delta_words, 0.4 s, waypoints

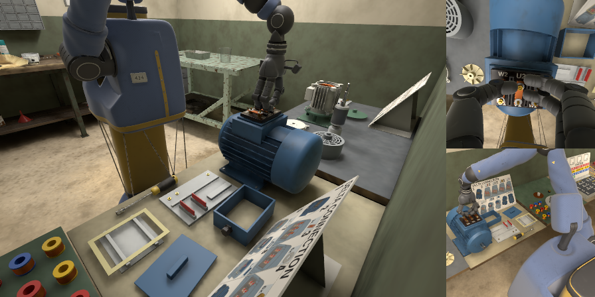R 164 265 734, 0 100 0, -64 -1 -77, 9, tips 0 -16 158, 15 15 160, -15 15 160. Camera 534, 1 51 86, 100 -2 0

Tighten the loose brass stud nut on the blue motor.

R right 2 down 2 away 5 ccw 36 close 1t500501500i500500499m500499500
